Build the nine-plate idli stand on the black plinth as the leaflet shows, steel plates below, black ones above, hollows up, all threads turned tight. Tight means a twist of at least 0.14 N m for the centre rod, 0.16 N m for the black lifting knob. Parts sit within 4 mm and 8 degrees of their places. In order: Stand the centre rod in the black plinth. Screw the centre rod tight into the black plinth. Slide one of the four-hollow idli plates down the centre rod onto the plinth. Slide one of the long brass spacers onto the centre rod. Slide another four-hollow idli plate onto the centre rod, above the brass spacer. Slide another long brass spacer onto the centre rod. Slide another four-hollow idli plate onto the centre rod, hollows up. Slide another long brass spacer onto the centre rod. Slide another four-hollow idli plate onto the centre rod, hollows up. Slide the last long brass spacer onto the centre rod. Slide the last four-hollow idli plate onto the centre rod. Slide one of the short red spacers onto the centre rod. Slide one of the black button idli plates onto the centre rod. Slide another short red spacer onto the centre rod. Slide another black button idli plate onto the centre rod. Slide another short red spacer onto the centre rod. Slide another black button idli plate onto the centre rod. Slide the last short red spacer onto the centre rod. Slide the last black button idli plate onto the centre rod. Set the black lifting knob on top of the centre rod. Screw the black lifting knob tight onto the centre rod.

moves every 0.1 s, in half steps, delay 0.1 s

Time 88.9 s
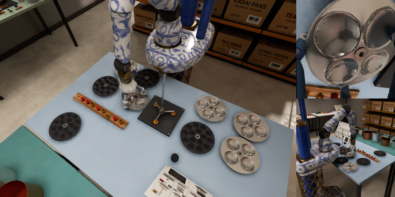C555 R468677379504600499567497426124t500442651i568541646m436534648e482537397

Rt500534493m515491503
Rt500532488
Rt500530485
Rt500524490i493495502m512498501
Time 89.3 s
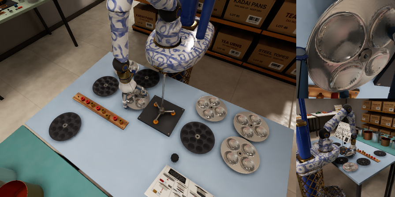C555 R468677379506600498567495426096t500479641i570542645m440529649e480537399

Rt500509503i489492503m516496501
Rt500505506
hold
hold
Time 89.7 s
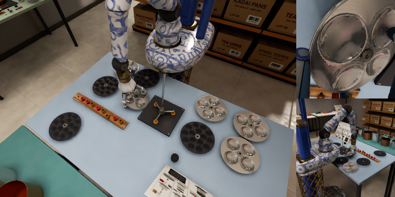C555 R467677379506600498567494426096t500476647i568542645m443530648e479537400

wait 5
Rt500517498i489491503m515495501
Rt500518497i488491503m516494501
hold
hold
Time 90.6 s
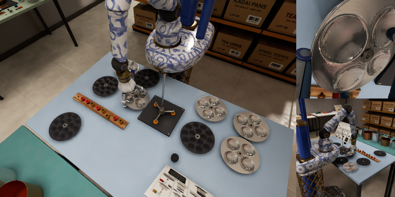C555 R467676379506600498567494426094t500476649i567541645m444529648e479537400

hold
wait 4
Rt500507496i503502500m503505497
Rt500511494i503502501m501509496
Rt500513493i502501502m502511496
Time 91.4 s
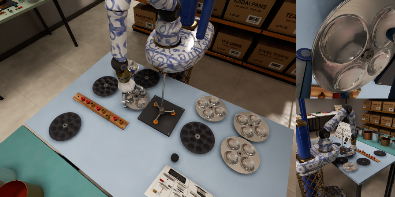C555 R467676379506600498567494426094t500477647i568542645m445530646e479537400

Rt500516494m506508498
Rt500516496i496497502m511501502
Rt500513500i496496501m511494505
hold
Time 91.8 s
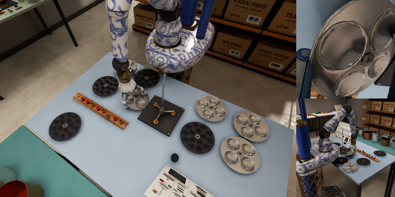C555 R467677379506600498567494426096t500485644i571544645m443540643e480537399

Rt500495503i497497500
Rt500493501i497497500
Rt500494500i496497500
Rt500503498i493496501
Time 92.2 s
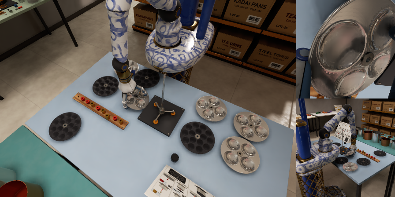C555 R468677378506600497567494426102t500473648i571542644m441535645e479537400

Rt500513496i492496502
Rt500521495i491497504
R515508499502496507500
R515510499501496509500
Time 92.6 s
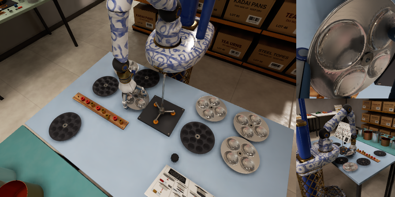C555 R468677379505600498567495426097t500479646i569543644m442536645e480537399

R513508500t500502501i499497502
R509504499504498508500t500501501i498494503
R506500500506498508500t500502501i497491503
R501496503t500505500i495488504
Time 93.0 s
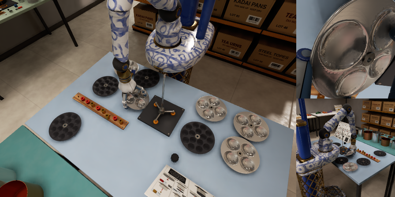C555 R467676379503600498567496426098t500479647i570544644m443537646e482536399

R501496503504498508500t500508498i493487504
R499498502t500509497i490488504
hold
hold
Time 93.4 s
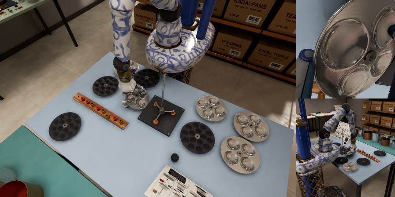C555 R467675379502600500568498426091t500485646i572539645m447535647e483535398

hold
Rt500485501i492499505m494504501
Rt500486500i491500505m493504500
Rt500488499i490501505m493504500
Rt500487498i490501504m492505499
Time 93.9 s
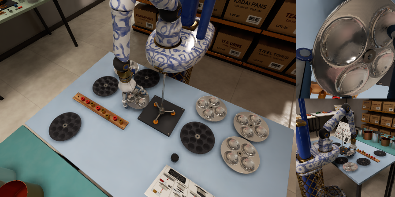C555 R467675379502600500568499427102t500474646i570541647m441539647e484536398

Rt500485499i492501504m493505499
Rt500480500i495499503m494505499
Rt500475500i498496501m495504499
hold
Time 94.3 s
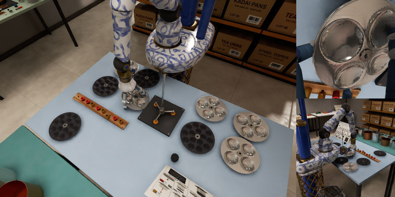C555 R467675379501600500568499427119t500457645i568544649m433544646e484536398

Rt500506501i509499495m504497501
Rt500519501i510498495
Rt500526499i510498495
Rt500522498i503500498m505496501
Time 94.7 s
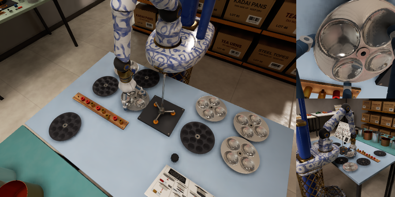C555 R467675379501600500568500427126t500450646i573540646m433544646e484536397

Rt500508501i505506496m495502498
Rt500492502i503507497m489506495
Rt500481502i503508498m487508494
Rt500475500i501503500m492505497
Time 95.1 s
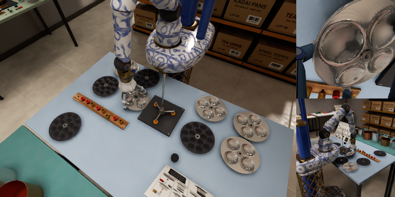C555 R467675379500600500568500427124t500463647i579544642m430544645e484536397

Rt500475498i499500501m499501500
Rt500483498m503499502
Rt500496501i499498501
Rt500499501m501498501
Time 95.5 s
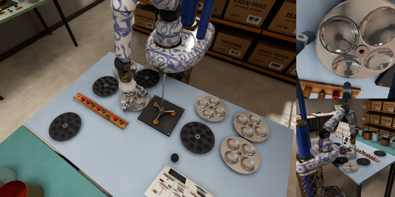C555 R467675379500600500568500427142t500434646i579547642m424548642e484536397

Rt500494501m499497501
Rt500492500m498497500
Rt500493500
Rm499499500
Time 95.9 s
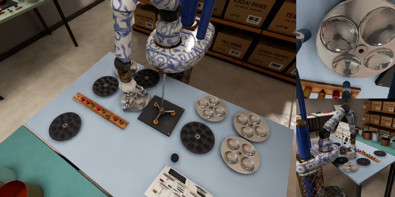C555 R467675379500600500568500427142t500427647i579546642m424546643e485535397

hold
Rt500492499i494497503m503497502
R500496500t500485495i499500500m499500499
R502490501t500482491i505503495m493504494
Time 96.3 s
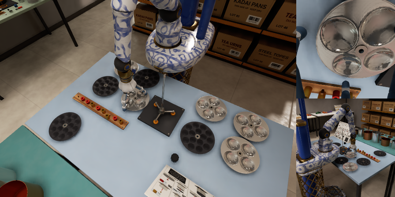C555 R467675379500600500568500427142t500419647i577544644m424544644e484536397

R504484499500496500500t500482488i512507490m487507490
R509480499500492500500t500487489i512507490m488507490
R518480498500486500500
R523484495500480500500t500497497
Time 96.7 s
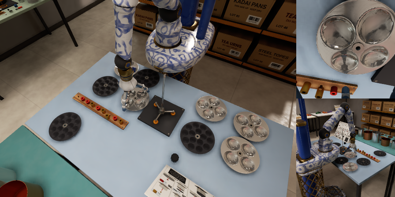C555 R468672379500600500571500430142t500399633i587551635m413550635e486533398

R523488493500480500500m499501499
R520492496500484500500
R516494497500488500500
hold
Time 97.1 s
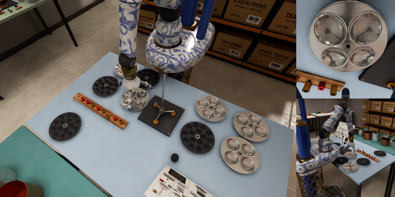C555 R473669378500600500580500439142t500397632i590552633m412551633e490530399

hold
R500500500
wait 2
R500506500500498500500t500504504i495497504m505497504
R500514500498498499500t500510508i490494508m510494508
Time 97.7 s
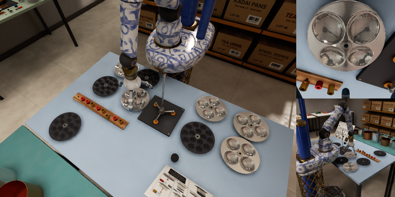C555 R474669378500600500581500441142t500397632i590552633m412551633e491530399

R500524500496498499500t500511509i490494508m510494509
R502532501t500511508i492495506m510494507
R500532500498498499500t500511507i490494507m511494507
R501528498t500510505i489494506m510494505
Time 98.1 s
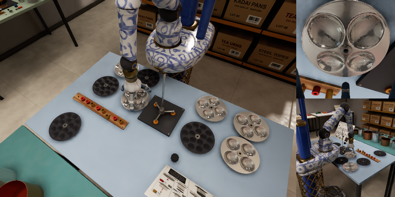C555 R474676378501600498582499442142t500412643i578545642m425544644e486535397

R500520500t500509503i491495504m504498502
R500512500t500497498i499500500m501500500
Rt500501500i494497503m506497503
Rt500505502i489493505m512493505
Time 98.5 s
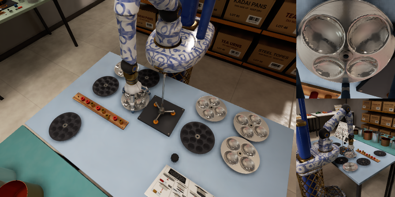C555 R474679378501600498582498443142t500413643i576544643m426543644e485537395

Rt500508503i486492506m513492505
Rt500508503m512493505
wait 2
Rt500513504i479488507m519489506
Rt500517505i474485508m525485507
Ri475485508m524486507
Rt500516505m523486507
Rt500515505i476486508m522487507
Ri477486508
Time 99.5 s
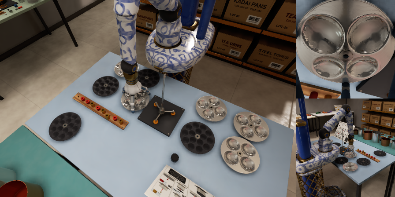C555 R474678377501600498582498443142t500414644i574543644m428542645e484537395

Rt500514504i478487507m521488506
Ri479488507m520488506
Rt500513504i480488507m518489506
Rt500507503i492496502m507496502
Rt500508502m508495502
hold
Rm508495503
Rt500509503
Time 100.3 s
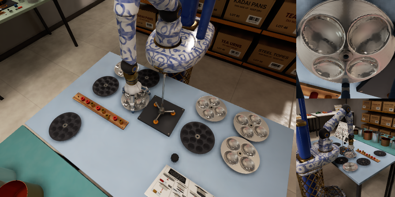C555 R474679377501600498582498443142t500415643i575544643m427542644e484537395

Rm508495503
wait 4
R500494500
R500484500
R500464500
R500442500
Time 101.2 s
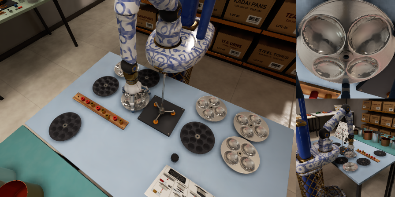C555 R474677378501600498582498443142t500415644i575544643m427543644e486534397

R503420499500498500500
R505402498500494500500
R506392496500490500500
R508388494501488498500e561440568
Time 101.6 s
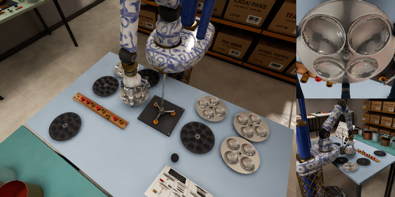C555 R474661377500600497583498444142t500415644i575544643m427543644e493524406

R511390493503488499500e559450567
R515390488502488501500
R515388486502488501500
R518390485503488499500
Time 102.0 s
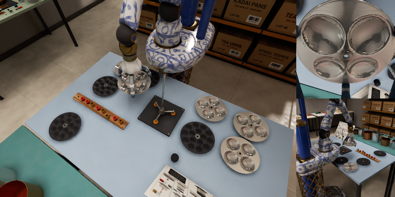C555 R477637376500600498587499451142t500416644i575544643m427543644e505513421

R523392483503486499500
R529394478503486499500
R537398473503488499500
R545404467503488499500
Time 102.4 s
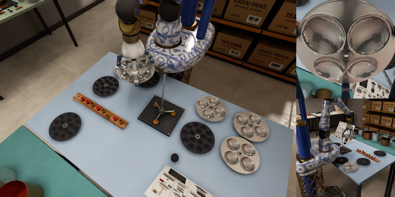C555 R481614373500600499592500460142t500416644i575544643m427543644e514508434

R556418460501488498500
R567438453500488500500
R578466447502488501500
R581492444503492499500
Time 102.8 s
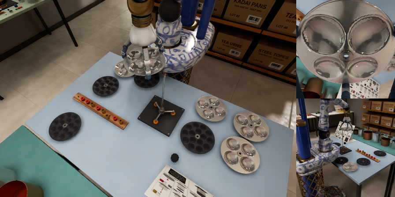C555 R495596363499600499595501469142t500416644i575544643m427543644e518507436

R572518451501496498500
R556534462
R533532478498498499500
R517524489
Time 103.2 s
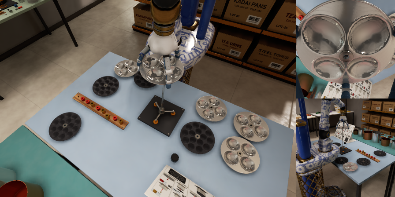C555 R509600354499600501596501471142t500416644i575544643m427543644e518509429

R505512498
hold
R500498500
hold
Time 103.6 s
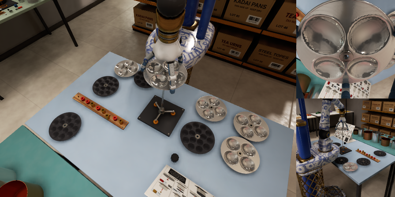C555 R511602353500600500596500472142t500416644i575544643m427543644e517509428

hold
R497504501
R497508501
R497510501
R497510501
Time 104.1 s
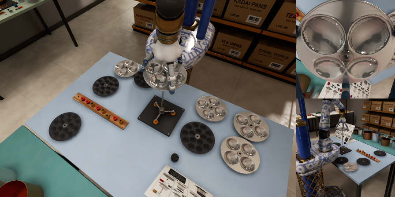C555 R510604353500600500596500472142t500416644i575544643m427543644e517509428

R499508502
R500504500
hold
hold
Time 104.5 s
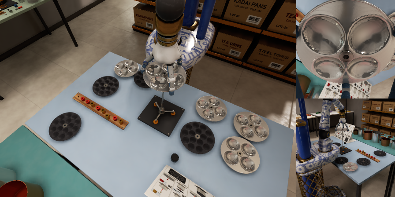C555 R510605353500600500596500472142t500416644i575544643m427543644e517509427

R499508502
R499518502
R499530502
R500538500
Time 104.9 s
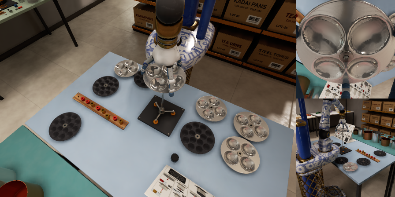C555 R510608353500600500596500472142t500416644i575544643m427543643e517510426

R499534502
R499524502
R499512502
hold
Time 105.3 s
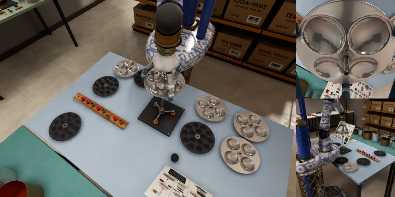C555 R510615353500600500596500472142t500416644i574544643m426543643e516511423

hold
hold
R502500501t500502502i502500500m511493505
R503502499t500506504i497497502m516491506
R504504499501500498500t500510505i492494504m519489507
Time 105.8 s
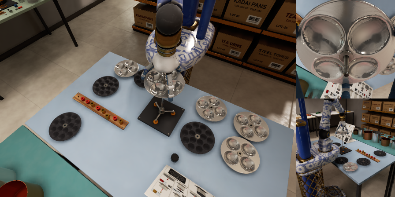C555 R510615353500600500596500472142t500415644i576545642m427543644e516511423

R506504500499500496500m517490506
R506500500497500490500m515490505
R506494502493500483500t500511504i491496504
R503488503492500474500
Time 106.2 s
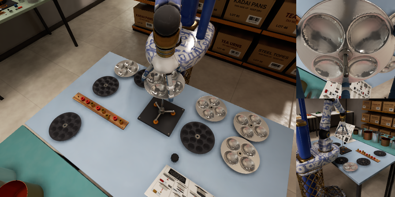C555 R511615353505600498596495472142t500413644i575543643m428541645e516511422

R499482504492500470500
R496480505491500465500
R496478505491500465500
R496480505492500468500
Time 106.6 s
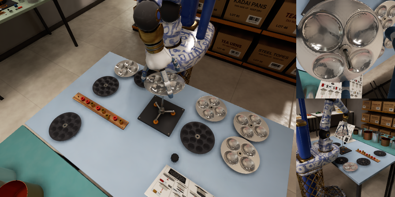C555 R510611353529595492591470473142t500414645i567539647m436537647e511510426

R495482502491500471500i500499500m511494503
R498488499493500477500t500507502i501500500m491506498
R501492498495500483500t500507502m489507497
R503496499497500490500t500510502
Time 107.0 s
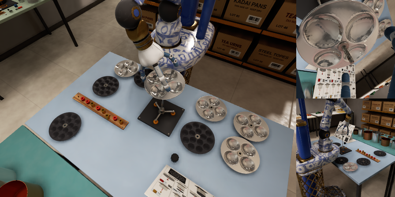C555 R509608354543590488586456474140t500414644i568539647m439536649e509511426

R504498499t500512503
Rt500513504
Rt500508502
Rt500502501
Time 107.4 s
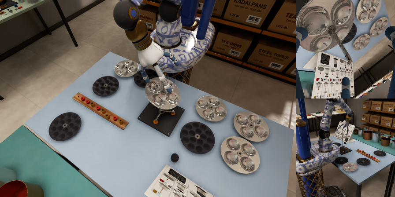C555 R509608354545588487585453475137t500427648i568539647m432539647e508511426

Rt500496499
Rt500494499
hold
hold
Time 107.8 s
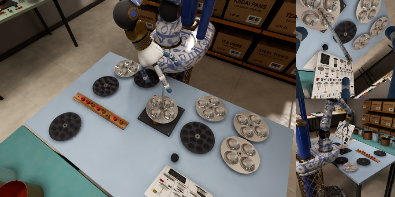C555 R509608354545588487585453475140t500422647i568539647m432539647e508511426

hold
hold
hold
hold
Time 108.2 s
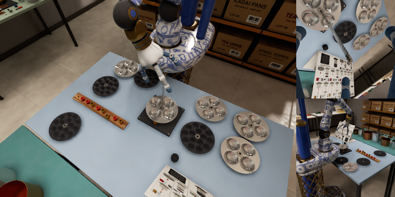C555 R509608354545588487585453475141t500421647i568539647m432539646e508511426

hold
hold
R493504502t500504500i497498500m503498500
R483510505t500509500i493496500m507495500
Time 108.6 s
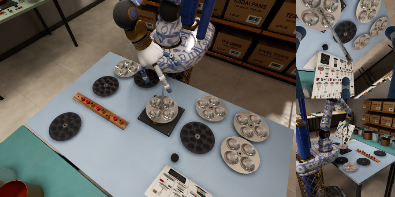C555 R509608354545588487585453475141t500421647i568539647m432539647e508511426

R470518508t500512500i490494500m510494500
R459526513t500510500i490494500m510494500
R453534513501498498500t500506500i490494500m510494500
R456538510499496496500t500504500i490494500m510494500
